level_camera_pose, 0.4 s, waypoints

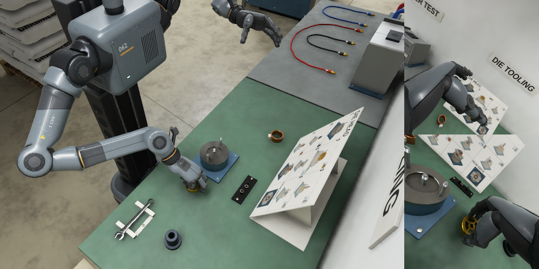R -56 875 533, 1 100 -1, 87 -1 -49, 48, tips 17 17 124, 27 80 125, 6 81 124, -13 41 58. L 180 513 858, 7 27 -96, -100 3 -6, 96, tips 17 13 122, 29 -106 123, 6 -107 125, -18 -107 121. Base. Camera 918, -2 76 65, 100 3 0
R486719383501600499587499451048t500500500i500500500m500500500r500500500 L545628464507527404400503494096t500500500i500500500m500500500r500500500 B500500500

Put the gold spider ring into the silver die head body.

R486714383501600499588499452033t502524495i499488498m500487497
